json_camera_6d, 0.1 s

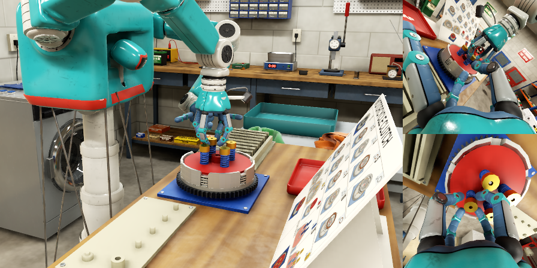R 26 14 961, -2 96 27, -54 22 -82, 32, tips 0 -23 123, 23 0 123, 0 23 123, -23 0 123. L 24 -42 1096, 27 26 -93, 3 -96 -26, 12, tips 0 13 123, 96 0 109, 0 -13 123, -93 0 111. Base. Camera 1242, 2 -96 -28
{"right": {"position": [0.026, 0.014, 0.961], "rotation": [0.844, 0.162, -0.511, -0.536, 0.218, -0.816], "gripper": 0.032, "thumb": [0.000, -0.023, 0.123], "index": [0.023, 0.000, 0.123], "middle": [0.000, 0.023, 0.123], "ring": [-0.023, 0.000, 0.123]}, "left": {"position": [0.024, -0.042, 1.096], "rotation": [0.964, -0.045, 0.263, 0.026, -0.964, -0.263], "gripper": 0.012, "thumb": [0.000, 0.013, 0.123], "index": [0.096, 0.000, 0.109], "middle": [0.000, -0.013, 0.123], "ring": [-0.093, 0.000, 0.111]}, "base": [0.000, 0.000, 0.000]}

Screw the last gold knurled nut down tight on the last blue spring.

{"right": {"position": [0.026, 0.015, 0.961], "rotation": [0.994, 0.056, -0.091, -0.103, 0.273, -0.957], "gripper": 0.032, "thumb": [0.000, -0.022, 0.123], "index": [0.023, 0.000, 0.123], "middle": [0.000, 0.023, 0.123], "ring": [-0.023, 0.000, 0.123]}, "left": {"position": [0.024, -0.041, 1.096], "rotation": [0.964, -0.045, 0.263, 0.027, -0.964, -0.263], "gripper": 0.012, "thumb": [0.000, 0.012, 0.123], "index": [0.096, 0.000, 0.109], "middle": [0.000, -0.013, 0.123], "ring": [-0.096, 0.000, 0.108]}, "base": [0.000, 0.000, 0.000]}
